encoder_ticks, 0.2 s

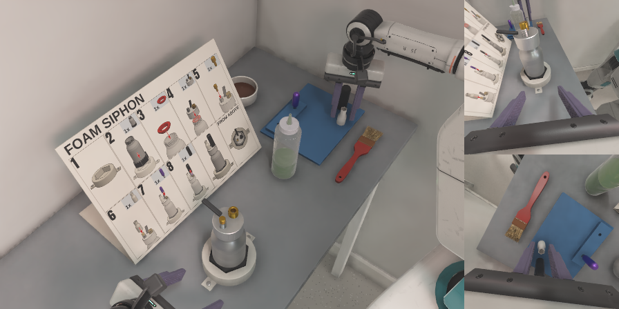R joints 92 45 -99 60 -85 85 -114, 577 -390 45, 0 0 -100, 78 63 0, 36. L joints 17 63 -19 119 -81 68 -45, 403 178 64, 16 -71 -69, -98 -22 0, 86. Torso joints 378. Base. Camera 77 333 909, 51 -37 -78, -60 -80 -1
3099,2562,925,2734,1081,3012,751,36,2240,2768,1831,3404,1126,2817,1534,86,378,0,0,2048

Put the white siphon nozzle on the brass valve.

3088,2561,925,2733,1078,3000,751,36,2240,2768,1831,3404,1126,2817,1534,86,378,0,0,2048
